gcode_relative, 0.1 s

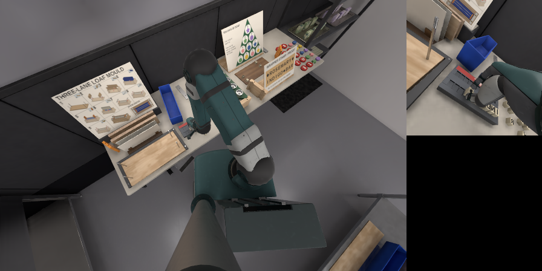R 395 236 49, -1 8 -100, 89 45 3, 4, tips 15 34 124, 16 60 125, 7 45 62. Base. Head -3 68. Camera -3 171 893, 37 -2 -93, -5 -100 0

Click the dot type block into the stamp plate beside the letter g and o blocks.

G91 G1 X0.0 Y-0.2 Z-2.3 A0.0 B0.0 C0.0 S0.0
